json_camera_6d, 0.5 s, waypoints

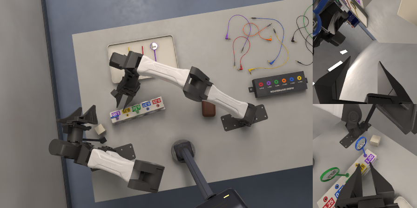R -145 11 1238, -28 77 58, -93 -38 5, 26. L -277 20 1208, 5 -96 27, -82 11 56, 75. Camera 1315, 0 -13 -99
{"right": {"position": [-0.145, 0.011, 1.238], "rotation": [-0.259, 0.523, -0.812, -0.925, -0.375, 0.053], "gripper": 0.026}, "left": {"position": [-0.277, 0.020, 1.208], "rotation": [0.567, 0.245, 0.787, -0.823, 0.115, 0.557], "gripper": 0.075}}

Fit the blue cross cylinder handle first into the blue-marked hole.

{"right": {"position": [-0.158, 0.055, 1.254], "rotation": [-0.257, 0.497, -0.829, -0.929, -0.363, 0.071], "gripper": 0.026}, "left": {"position": [-0.277, 0.020, 1.208], "rotation": [0.567, 0.245, 0.787, -0.823, 0.115, 0.557], "gripper": 0.075}}
